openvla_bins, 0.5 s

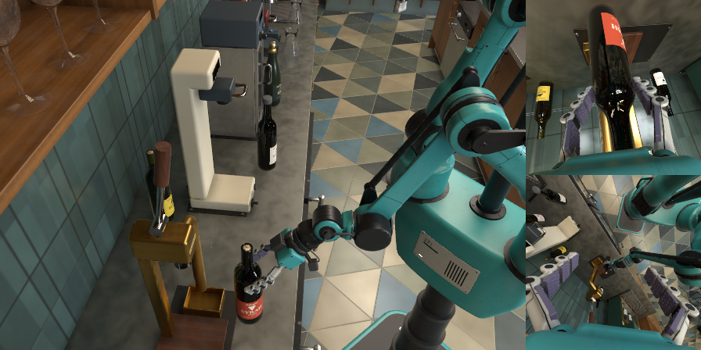R 218 -344 856, 0 74 67, 62 53 -59, 116. L -31 255 1103, -70 56 44, 8 67 -74, 71. Camera 1151, 0 -74 -67

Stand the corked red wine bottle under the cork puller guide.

128 128 128 128 128 128 255 69 154 99 128 131 131 135
